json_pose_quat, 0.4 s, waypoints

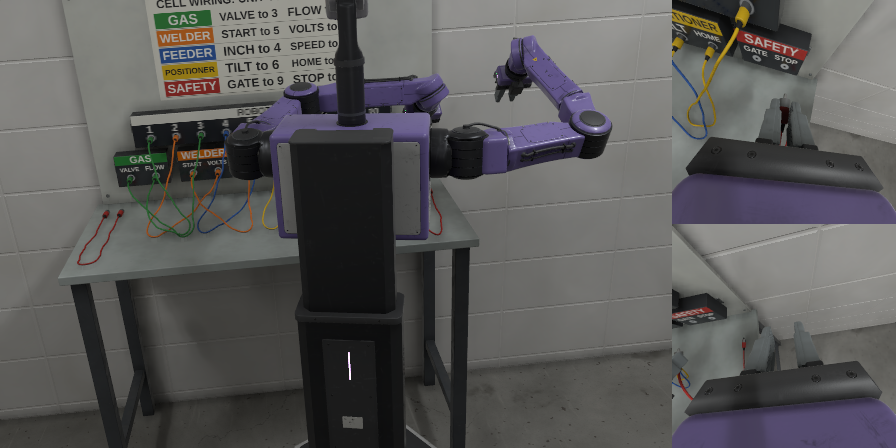R 603 -365 1106, 68 18 -71, 25 -97 -1, 30. L 542 -113 1026, 67 23 -71, 34 -94 1, 15. Base. Camera -1446 -211 1628, 90 16 -41, 15 -99 -6
{"right": {"position": [0.603, -0.365, 1.106], "rotation": [0.050, -0.917, -0.114, -0.378], "gripper": 0.030}, "left": {"position": [0.542, -0.113, 1.026], "rotation": [0.062, -0.910, -0.159, -0.378], "gripper": 0.015}, "base": [0.000, 0.000, 0.000]}

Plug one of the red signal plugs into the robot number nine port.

{"right": {"position": [0.603, -0.364, 1.106]}, "left": {"position": [0.522, -0.071, 1.062], "rotation": [0.061, -0.912, -0.147, -0.377], "gripper": 0.000}}
